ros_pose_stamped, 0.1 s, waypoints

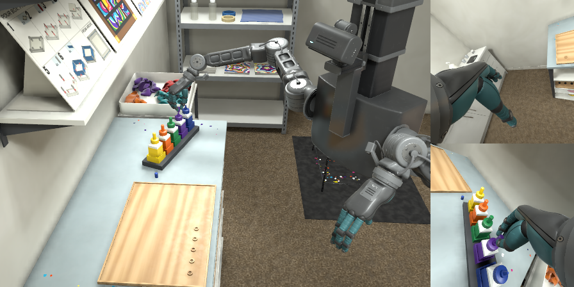R 268 -766 173, 7 2 -100, 99 -14 6, 5, tips 15 35 124, 23 56 126, 6 55 125, -10 42 56. L 452 339 378, 1 0 -100, -100 0 -1, 96, tips 15 12 123, 21 -106 124, 4 -106 125, -13 -107 122. Base. Camera 1149 761 1103, -49 -69 -54, -81 58 0
right_pose: {position: {x: 0.2683, y: -0.7665, z: 0.1732}, orientation: {x: 0.755, y: 0.655, z: 0.032, w: 0.015}}
right_gripper: {position: 0.0052}
right_thumb: {thumb_x: 0.0154, thumb_y: 0.0352, thumb_z: 0.1239}
right_index: {index_x: 0.0235, index_y: 0.0559, index_z: 0.1255}
right_middle: {middle_x: 0.0059, middle_y: 0.0547, middle_z: 0.1248}
right_ring: {ring_x: -0.0104, ring_y: 0.0424, ring_z: 0.0557}
left_pose: {position: {x: 0.4516, y: 0.3389, z: 0.3781}, orientation: {x: -0.708, y: 0.707, z: -0.003, w: 0.002}}
left_gripper: {position: 0.0960}
left_thumb: {thumb_x: 0.0150, thumb_y: 0.0120, thumb_z: 0.1231}
left_index: {index_x: 0.0211, index_y: -0.1057, index_z: 0.1242}
left_middle: {middle_x: 0.0040, middle_y: -0.1062, middle_z: 0.1253}
left_ring: {ring_x: -0.0126, ring_y: -0.1069, ring_z: 0.1215}
base: {forward: 0.0000, left: 0.0000, turn_left: 0.000}

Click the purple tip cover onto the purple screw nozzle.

right_pose: {position: {x: 0.2685, y: -0.7668, z: 0.1541}, orientation: {x: 0.755, y: 0.655, z: 0.032, w: 0.016}}
right_gripper: {position: 0.0000}
right_thumb: {thumb_x: 0.0163, thumb_y: 0.0443, thumb_z: 0.1210}
right_index: {index_x: 0.0228, index_y: 0.0503, index_z: 0.1235}
right_middle: {middle_x: 0.0055, middle_y: 0.0502, middle_z: 0.1232}
right_ring: {ring_x: -0.0104, ring_y: 0.0420, ring_z: 0.0564}
left_pose: {position: {x: 0.4521, y: 0.3395, z: 0.3785}, orientation: {x: -0.707, y: 0.707, z: 0.000, w: 0.000}}
base: {forward: -0.0005, left: 0.0004, turn_left: 0.000}
